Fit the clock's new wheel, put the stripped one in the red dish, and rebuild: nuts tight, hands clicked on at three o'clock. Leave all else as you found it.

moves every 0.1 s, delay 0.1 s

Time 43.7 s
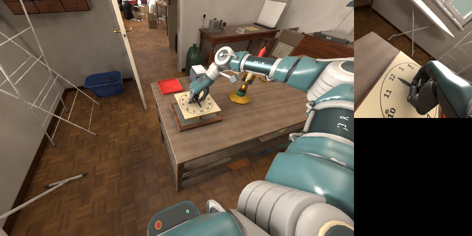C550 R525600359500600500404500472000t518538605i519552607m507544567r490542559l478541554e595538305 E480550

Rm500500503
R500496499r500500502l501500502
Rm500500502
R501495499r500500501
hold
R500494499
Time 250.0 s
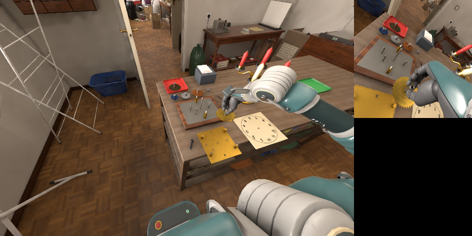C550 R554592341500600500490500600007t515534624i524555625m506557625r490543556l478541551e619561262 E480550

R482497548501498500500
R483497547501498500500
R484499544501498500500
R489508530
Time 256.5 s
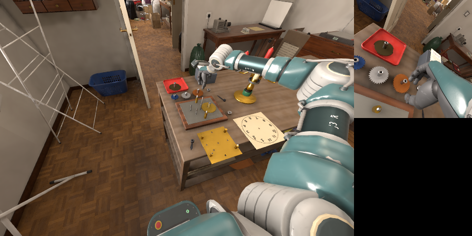C550 R536601401500600499483501599030t515524625i523569625m507569625r490541566l479539560e589541310 E480550

R495513516
R498506505
hold
hold
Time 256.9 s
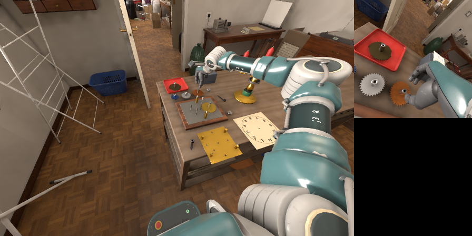C550 R534605406500600500483500599030t515524625i523569625m507569625r490541566l479539560e585542313 E480550

hold
R500508499
R501516498
R501518498
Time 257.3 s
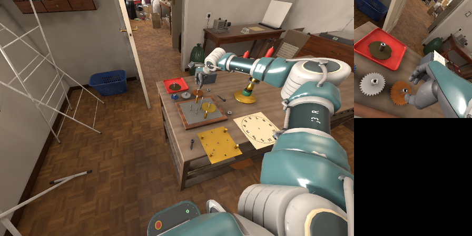C550 R535607406501600500484500599030t515524625i523569625m507569625r490541566l479539560e585542314 E480550

R500515498
R499514499
R499512499e496502503
R500508498
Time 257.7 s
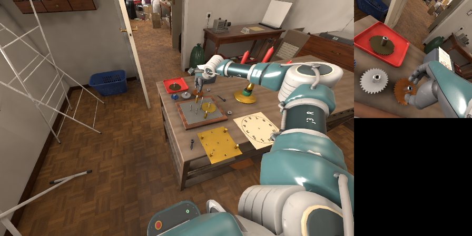C550 R535615406501600500483500599030t515524625i523569625m507569625r490541566l479539560e584545314 E480550

hold
R500500498
hold
Rt500507499i500495500m500496500
hold
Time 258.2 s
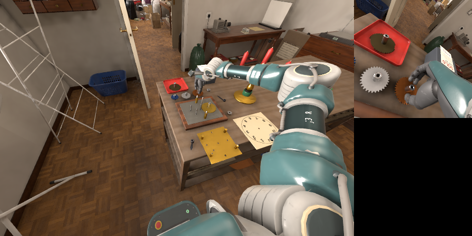C550 R535616406500600500483500599030t515524625i523569625m507569625r490541566l479539560e584545314 E480550

Rt500506500i500495500m500496500
Rt500503500i500495500m500496500
Rt500503500i500495500m500496500
Rt500504500i500495500m500496500
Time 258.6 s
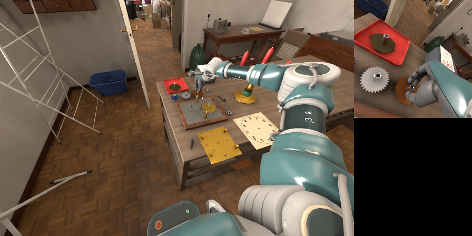C550 R535616406500600500483500599017t515531624i523563625m507564625r490541566l479539560e584545314 E480550

Rt500504500i500495500m500496500
Rt500504500i500495500m500496500
Rt500499500i500499500m500495500
Rm500495500
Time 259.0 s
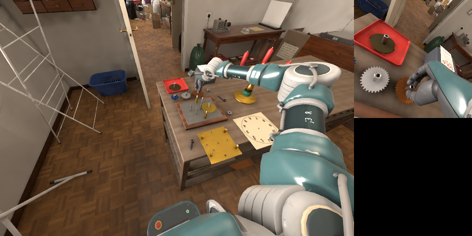C550 R535616406500600500483500599010t515533625i524557626m507558625r490541566l479539560e584545315 E480550

Rt501506499i500497499m499500500
Rt501512497i499494498m499499498r500500498l500500498
Rt500509498i500496499m500500499r500500497
Rt500508498i499495499m500498499l500500497
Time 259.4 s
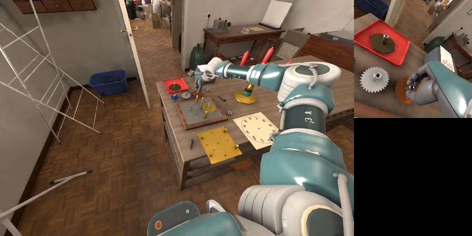C550 R535616406500600500483500599008t515534625i524557626m506558625r490541565l479539559e584545314 E480550

R499497499t501508498m500497499r500500497
R499494499r500500497l501501498
R499492499i499495498l501501498
R499490498r500500497l500501498
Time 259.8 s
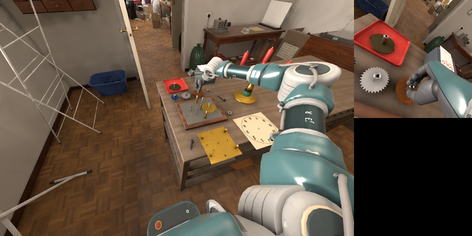C550 R535615406500600500484500599008t514535625i524557626m506558625r490541561l479540556e584545314 E480550

R499487498l500500498
R499482499t502509497i498494498m500496498r500501497l500500498
R499484499t502510497l500501498
R499491498l500501498
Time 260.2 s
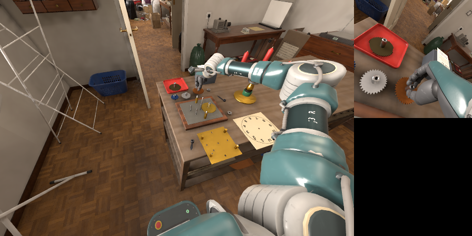C550 R535610406500600500484500599007t514535625i524556626m506558625r490541559l479540553e585544314 E480550

Ri499493497r499501498
Rl500501499
Rr500501499
R499493493
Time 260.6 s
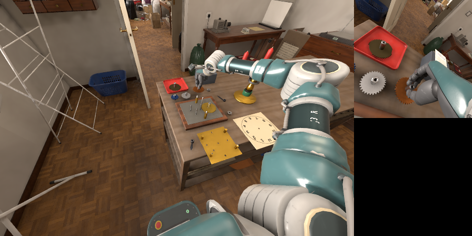C550 R535608405500600500484500599007t515535624i524556625m506558625r490542556l478542551e585543313 E480550

R499482483500498500500
R499471473500497500500
R499465467500497500500
R498466463500497500500
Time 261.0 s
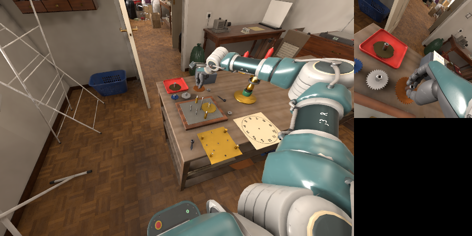C550 R535602399500600500481500598007t515535624i524556625m506558625r490542556l478542551e590541310 E480550

R497469460500497500500
R497473457500497500500
R497475455500497500500
R497477455499497500500e519501478
